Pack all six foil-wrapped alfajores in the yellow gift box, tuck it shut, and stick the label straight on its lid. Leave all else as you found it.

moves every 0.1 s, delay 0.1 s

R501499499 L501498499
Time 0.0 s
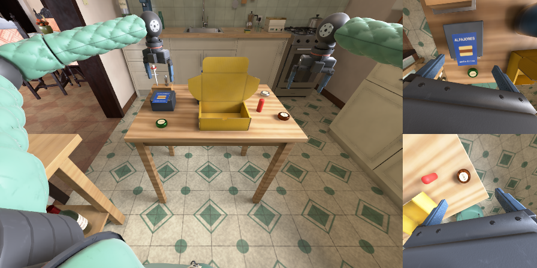C543 R612574400500600500595500468110e667533287 L451574430500600500595500468110e354536349

R500498499 L501497499
R500495498e496500506 L500495498e505498505
R500492498e497496506 L500492498e505495504
R501488498e497493506 L501488498e505491505
R501486499e496490506 L501485499e506487505
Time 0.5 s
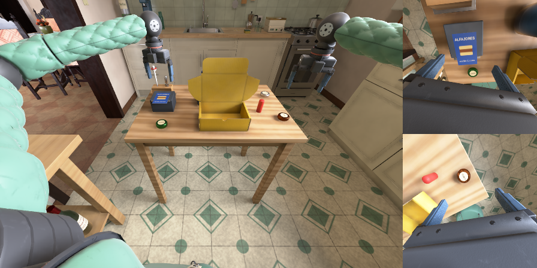C543 R612574400500600500595500468110e667533286 L451574430500600500595500468110e354536349

R500483499e496487506 L501482499e506485505
R500479499e496484506 L500479499e506483505
R500476499e496482506 L500475499e506480505
R501474498e496482506 L500473498e506480505
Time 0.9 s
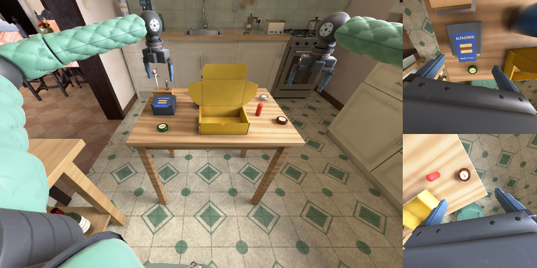C543 R612573400500600500595500468110e667532286 L451573430500600500595500468110e354535349

R501475498e496483506 L501474498e506481506
R501478499e496483506 L501477499e506481506
R500480499e496483507 L501479499e506480505
R500479499e496483506 L501479499e506480505
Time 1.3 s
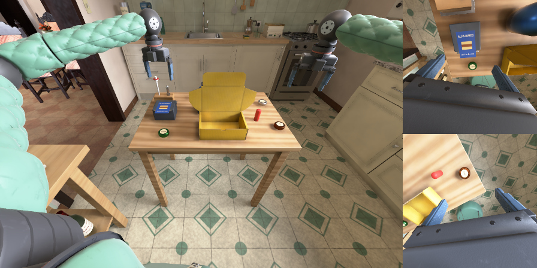C543 R612572400500600500595500468110e667532286 L451572430500600500595500468110e354535349

R500480499e496484506 L501479499e506482505
R501481498e496486506 L501480498e506484506
R501479498e496485506 L501479498e506483506
R501479499e496484507 L500479499e506482505
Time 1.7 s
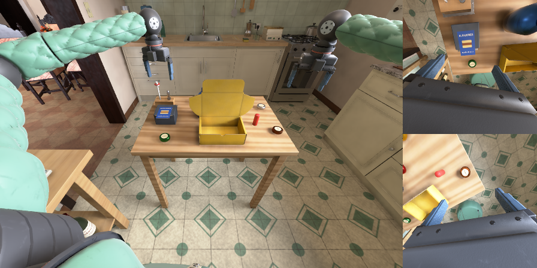C543 R612572400500600500595500468110e667533286 L451572429500600500595500468110e354536349

R500480499e496484507 L500479499e506482505
R500480499e496484507 L500480498e506482505
R501480498e496484506 L501480498e506482506
R501478498e496483506 L501477499e507481506
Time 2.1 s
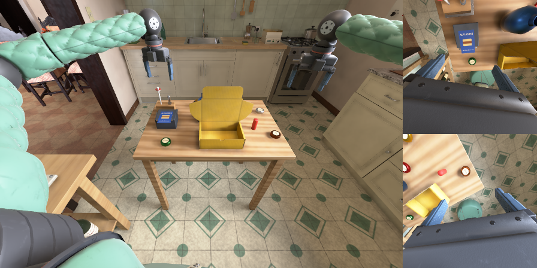C543 R612572400500600500595500468110e667533286 L451572429500600500595500468110e354536349

R501479498e496484507 L501478499e507482506
R500480499e496484507 L501480498e506482506
R500478499e496482507 L501477498e506479506
R500476498e496480507 L501475498e506478506
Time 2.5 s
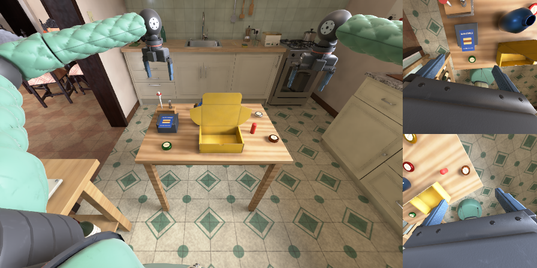C543 R612572400500600500595500468110e667532286 L451572429500600500595500468110e354535349

R501475498e496480507 L500474498e507478506
R501476499e495480507 L500476499e506478506
R501477499e495481507 L501476499e507478506
R500477498e495483507 L501477499e507480506
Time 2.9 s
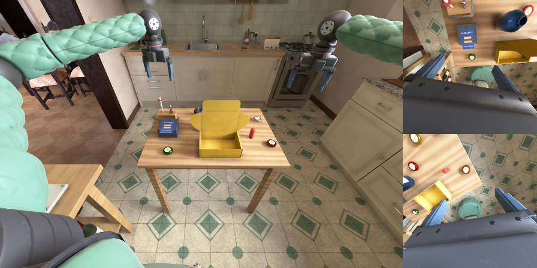C543 R612572400500600500595500468110e667533286 L451572429500600500595500468110e354536349

R500480498e496485507 L501479498e507483506
R501479498e496484507 L501479498e506482506
R501476499e495481507 L501476498e507479506
R501479498e495483507 L501478498e507481506
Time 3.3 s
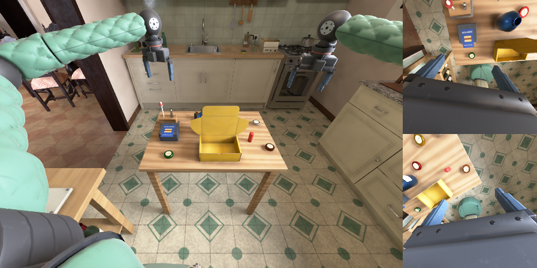C543 R612572400500600500595500468110e667533285 L451572429500600500595500468110e354536348

R500482498e495486507 L500481498e507483507
R501481498e495486508 L500481499e507483506
R501481499e495486508 L501481499e507484507
R501480499e495484508 L501479498e507482507
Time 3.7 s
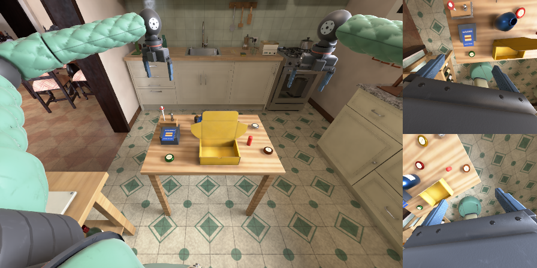C543 R612572399500600500595500468110e667532285 L450571429500600500595500468110e354535348

R500477498e495481508 L501477498e507480506
R500479498e495483507 L501478498e507481506
R501480498e495485508 L501479498e507483507
R501479498e495484508 L501478498e507481507
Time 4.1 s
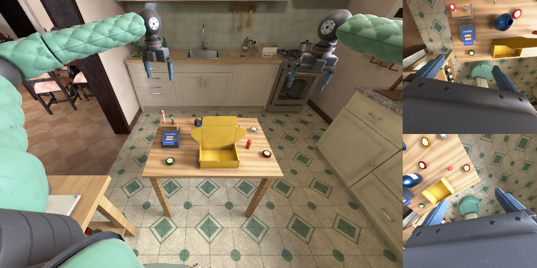C543 R612572399500600500595500468110e667532285 L451572429500600500595500468110e354535348

R501477499e495482508 L501477499e507479506
R501479499e495483508 L501478498e507480506
R501478498e495482508 L501477498e507480506
R500478498e495482508 L500477498e507480507
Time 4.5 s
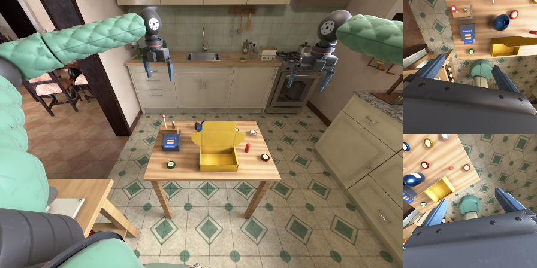C543 R612573399500600500595500468110e667532285 L451572429500600500595500468110e354535348

R500478498e495481508 L500477498e507479507
R501481498e495483508 L501481498e507480507
R501484498e495485508 L501483498e507482507
R501487498e495490508 L501487498e508487507
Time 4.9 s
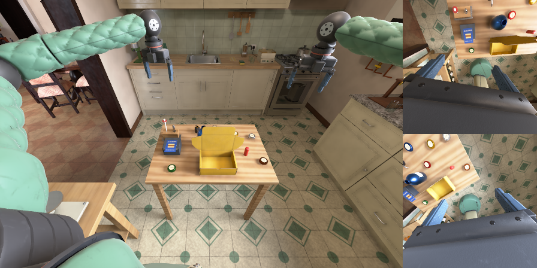C543 R612574399500600500595500468110e667534285 L451574429500600500595500468110e353537348

R501490498e495495508 L501490499e509491507
Re495498507 L501493499
R501496499
hold
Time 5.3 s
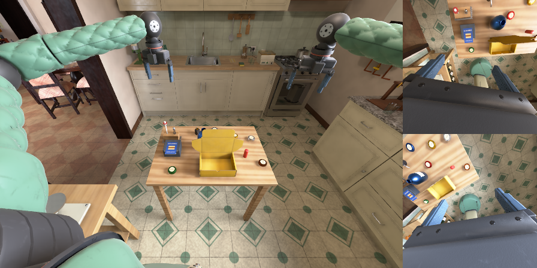C543 R612574399500600500595500468110e667533285 L451574429500600500595500468110e353536348

hold
hold
hold
B502498502
B505495506
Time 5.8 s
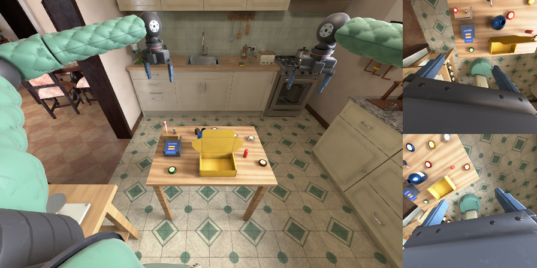C543 R612574399500600500595500468110e668533285 L451574429500600500595500468110e354536348

B508491510
B511488514
B514485517
B517483520
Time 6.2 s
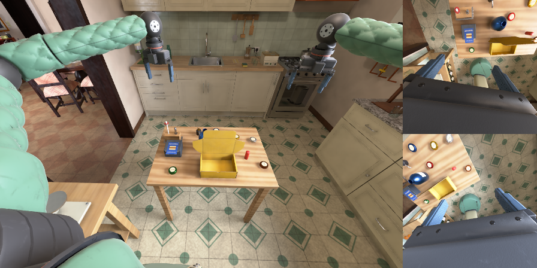C542 R612574400500600500595500468110e668533287 L451574429500600500595500468110e355536348

B520480524
B521478527
B523476529
B526474531
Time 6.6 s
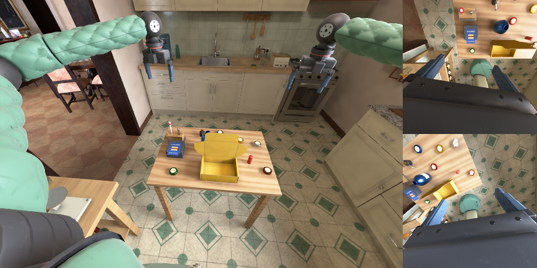C543 R612574400500600500595500468110e668533288 L451574429500600500595500468110e354536347

B527472533
B528471534
B529470535
B529471535
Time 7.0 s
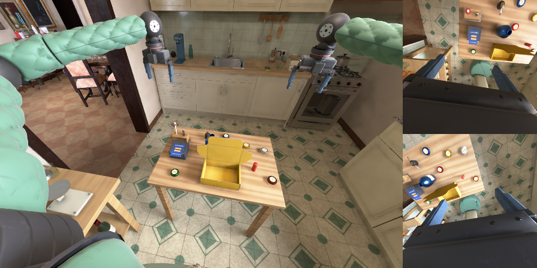C543 R612574400500600500595500468110e667533285 L451574429500600500595500468110e354536348

B529471535
B529471535
B528471534
B527472533
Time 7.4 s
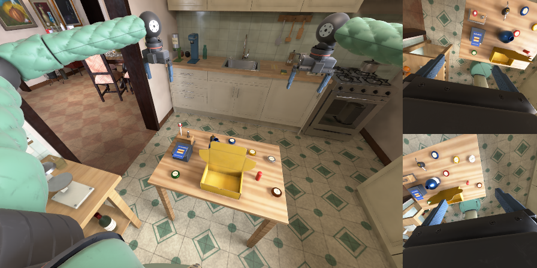C543 R612574399500600500595500468110e668533288 L450574429500600500595500468110e353536347

B525474531
B524475530
B522478527
B520480524
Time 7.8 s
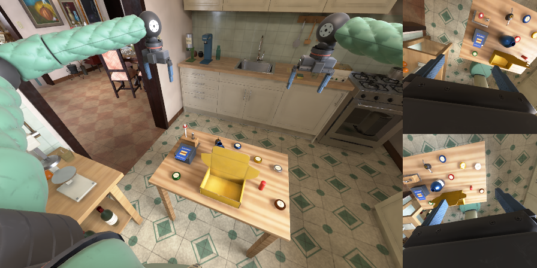C543 R612574399500600500595500468110e667533285 L450573429500600500595500468110e353536348

B517482520
B515484518
B512488515
B509491511
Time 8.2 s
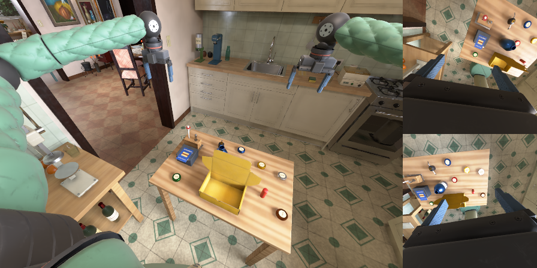C543 R612574399500600500595500468110e667533286 L450574429500600500595500468110e353536347

B505495507
hold
hold
hold
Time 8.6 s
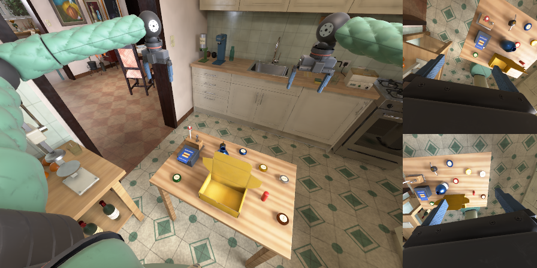C543 R611574399500600500595500468110e667533284 L450574428500600500595500468110e353536347

hold
hold
hold
hold
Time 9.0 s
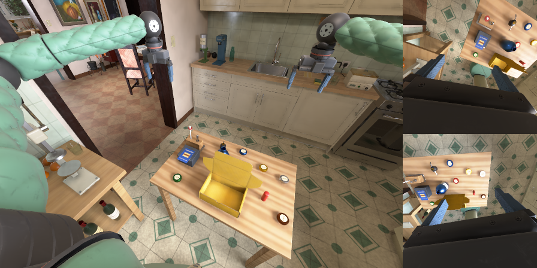C543 R612574399500600500595500468110e667533285 L451574429500600500595500468110e354536348

hold
hold
R502511495500499500497 L509508498500500500497
R505526492 L521519498
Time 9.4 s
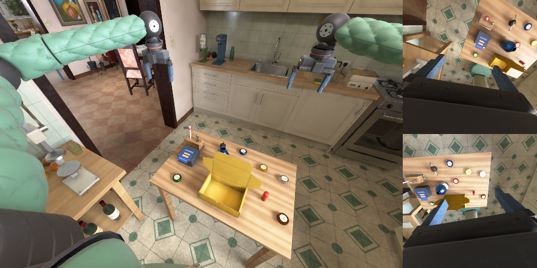C543 R612574399500600500595500468110e668534284 L451574429500600500595500468110e354536348

R509540491500498500500 L532529499
R510548490500497500497e505523497 L539535500500500500497
R510554488500497500500e505526497 L542538499
R509552487501497501497e505524496 L540538498501500500497
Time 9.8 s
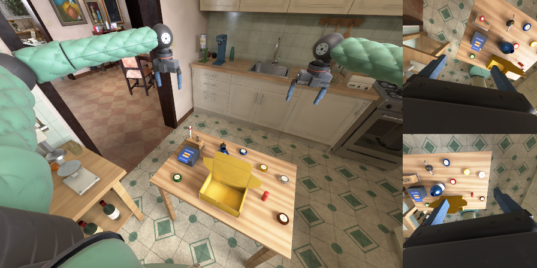C543 R615593396501600499596499471104e672543281 L465588429500600499595500468104e363540356

R508551487501496500500 L538537496
R507551486500495500497 L540538495500500500497e535511524
R508551487500495500500 L539538497
R509553488500495500497 L539539499500500500497
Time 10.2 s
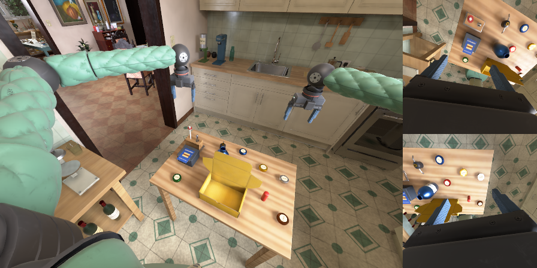C543 R618616391500600500597500477098e675553276 L481605428499600500595500468098e374544364

R509552488500495500500e500525499 L538539499
R509551488500495500497e500523498 L538538500501500499497
R509551487501495500500e499524499 L539538500
R508553487501495500497e498526500 L539540499500501500497
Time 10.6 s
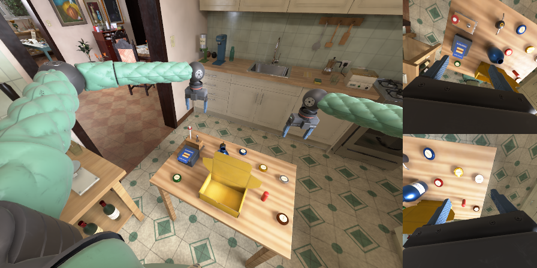C543 R622643385500600500599500486092e676563272 L500625428500600500595500468092e387551371

R508551488500495500500e497524501 L539538500500504500500
R508552487500495500497e496525502 L539538500501507499497
R509551488500496500500e496525501 L540538500501509499500
R509552487500496500497e495526502 L540538500501509500497
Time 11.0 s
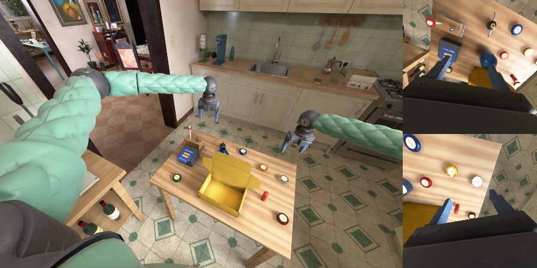C543 R625663381500600500600500492086e676572269 L515640429500600500592500461086e403559377

R508552487501496500500e494526503 L539538500501507500500
R507551487501496500497e493526504 L539537501501505499497
R508550488500496500500e492526504 L538538500
R507546490500497500497e491525505 L538537501500501500497
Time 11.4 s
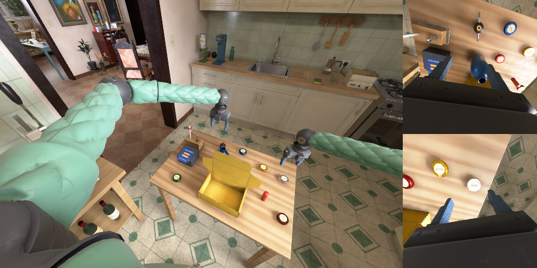C543 R629688375500600500600500499080e675581268 L534659429500600500588500453080e421568380

R505540491500497500500e490523508 L538538501
R503533493500498500496e490520508 L538538500501500499497
R502527495501499499500e490518509 L539539500
R500520496501499499500 L538538501
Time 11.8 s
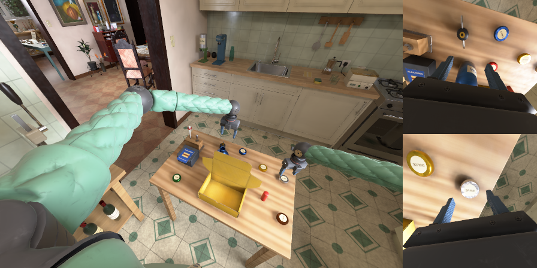C543 R631703373499600500600501502073e673588268 L549675429500600500588500452074e440579380

R500510498 L538538500500500500500
L536537501
L533535500e558529485
L530532500
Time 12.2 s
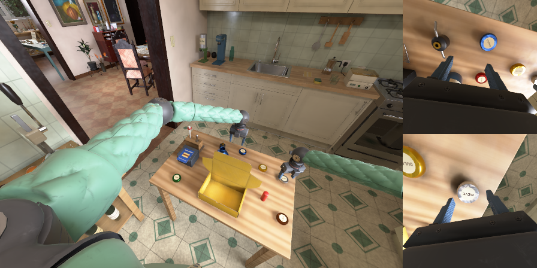C543 R631708372500600500600500503073e672590268 L565692430500600499588500452074e461591376

L525526501
L519523500
L513519500
L509516499
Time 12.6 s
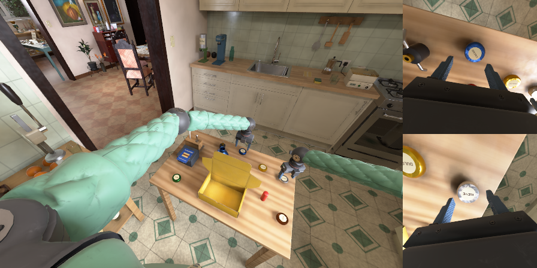C543 R631707372500600500600500503073e672590268 L576704431500600500588500452074e475598371

L504508499
hold
L499498499
hold
hold
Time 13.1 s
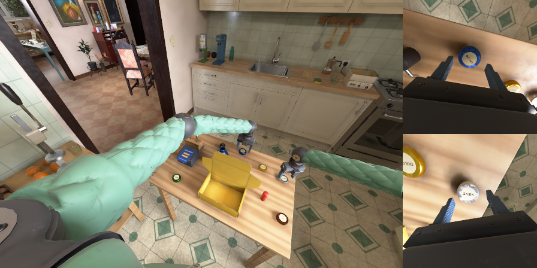C543 R631707372500600500600500503073e672590268 L578707431500600500588500452074e477600369

hold
R499498499
R498497498
hold
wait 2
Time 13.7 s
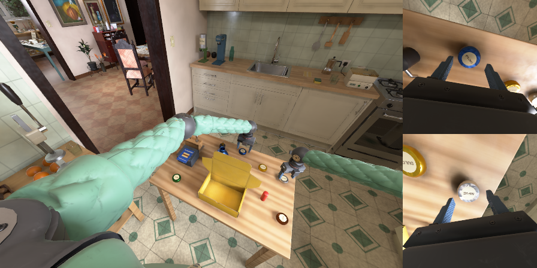C543 R631707372500600500600500503073e672590268 L578707431500600500588500452074e477600369

R498503501500500500497
R497509502
R497512502500500500497
R498512501500500500497
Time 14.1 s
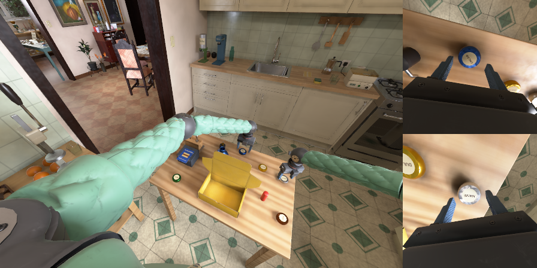C543 R630711373500600500600500503069e671592269 L578707431500600500588500452074e477600369

R499511500500500500497
R499510499500500500497
R499505499500500500497
R499501499500500499497
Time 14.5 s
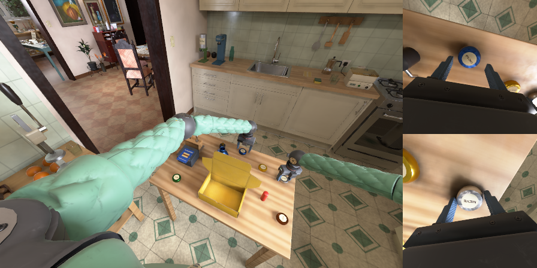C543 R630716373499600500600501503063e669595270 L578707430500600500588500452074e477600369

hold
R499498499500500500497
hold
R499498499500500500497
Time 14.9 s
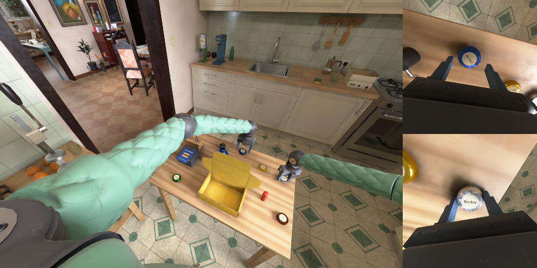C543 R630716373500600500600500503057e669595270 L578707431500600500588500452074e477600369

hold
R499496499500500500497
R499488499500500500497e497498507
R498479498500500500497e501492503
R492468490500500500497e506488496
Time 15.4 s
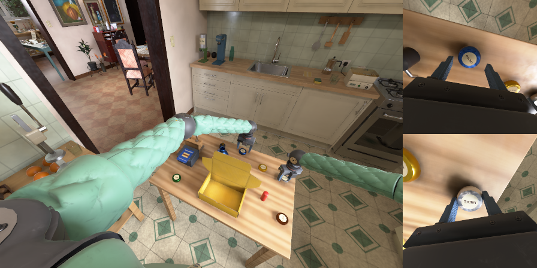C543 R630712373500600500600500503056e670592270 L578707430500600500588500452074e477600369

R484462480e509486491
R477464471500500500497e510487487
R472469464e510490485
R469475460e508493487
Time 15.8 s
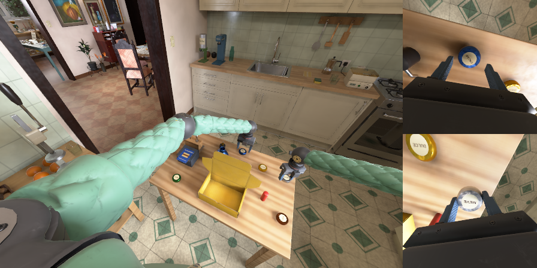C542 R620696359500600500600500503056e677584262 L578707431500600500588500452074e477600370

R468477460
R466478460
R465479460
R463481462e502499495
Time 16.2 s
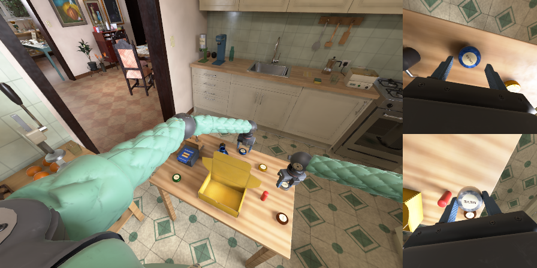C542 R608688345500600500600500503055e680582254 L578707431500600500588500452074e477600370

R461482464e500498501
R457483466
R454485469
R452488475
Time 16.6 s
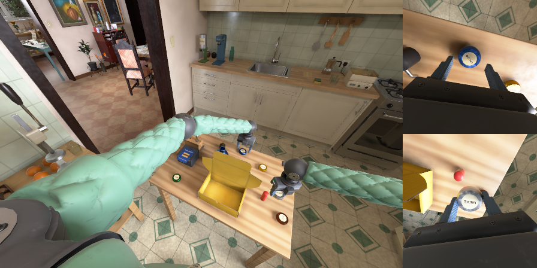C542 R590681331500600500600500503055e680582254 L578707431500600500588500452074e478600370

R449491480e486511527
R446495489e480513537
R444499498e475518542
R445503507500500500500e470520545
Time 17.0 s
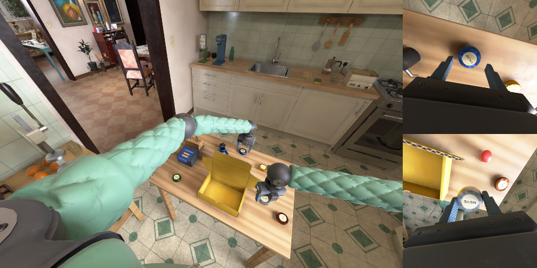C542 R565680326500600500600500503055e673587268 L578707431500600500588500452074e478601370

R446506513e466520547
R448509518e463519546
R452511521e462519542
R454513523e462519538
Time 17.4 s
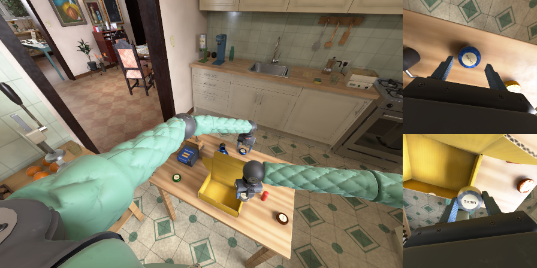C543 R547683333500600500600500503055e658595287 L578707431500600500588500452074e478600369

R459514523e464517533
R467513521
R474513518
R481513513
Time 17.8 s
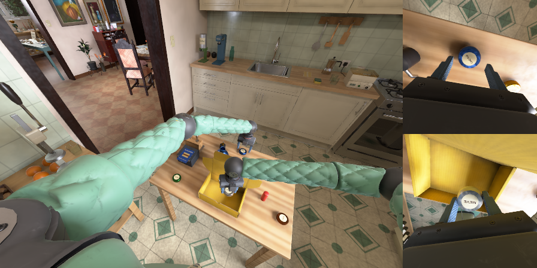C543 R533690343500600500600500503055e645602299 L579707430500600500588500452074e479600369

R487512509
R492507505
R497501501
hold
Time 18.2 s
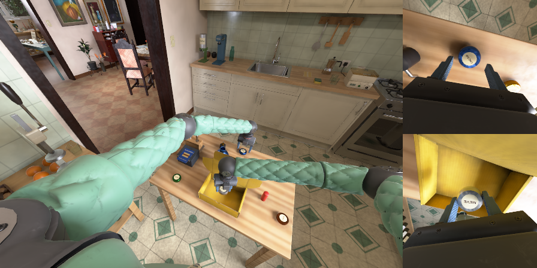C543 R529694345500600500600500503055e641605301 L579707430500600500588500452074e479600369

hold
R499508499
R499519500 L499498499500500500497
R498529500e491514500
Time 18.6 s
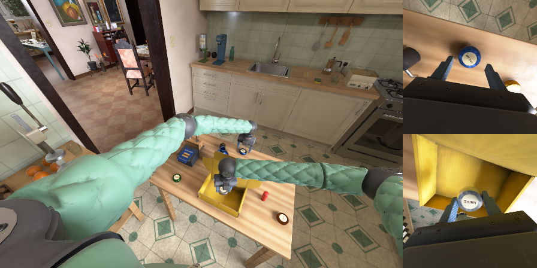C543 R529698346500600500600500503055e641607300 L579707431500600500588500452071e479600369

R498533500e490515500 L499499499500500500497
R499530499 L498506501
R499524499 L498513502500500500497
R499517499 L498517501
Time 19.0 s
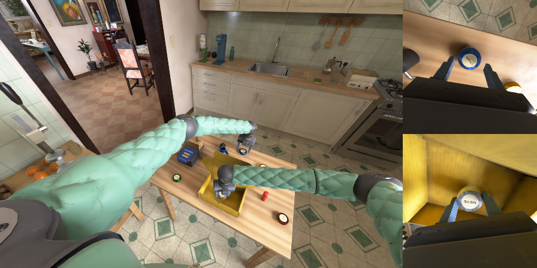C543 R529712346500600500600500503055e638613299 L579712431500600499588500452065e481603367

R499512499 L498515500501500500497
R499506499 L498507499
L498501498
hold
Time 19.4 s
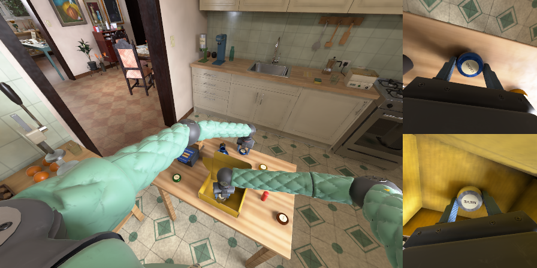C543 R529715346500600500600500503055e637615299 L578715431500600500588500452062e483606366

hold
R500498499500500500518 L499498499500500500497
hold
L499498499500500500497
